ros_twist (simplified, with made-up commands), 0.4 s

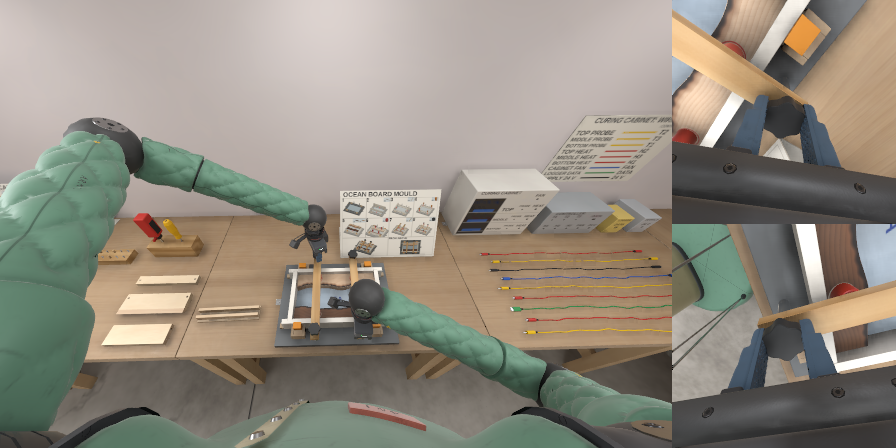R 392 -75 110, 0 0 -100, 100 -4 0, 32. L 668 74 110, 0 0 -100, 91 41 0, 32. Base. Head 0 46. Camera 144 0 836, 69 0 -72, 0 -100 0

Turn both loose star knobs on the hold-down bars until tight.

right_twist: {linear: {x: 0.000, y: 0.000, z: 0.000}, angular: {x: 0.00, y: 0.00, z: 0.00}}
right_gripper: {position: 0.046}
left_twist: {linear: {x: 0.001, y: 0.002, z: -0.002}, angular: {x: 0.00, y: 0.00, z: 0.00}}
left_gripper: {position: 0.046}
cmd_vel: {linear: {x: 0.000, y: 0.000}, angular: {z: 0.000}}
head: {pan: 0.00, tilt: 0.00}
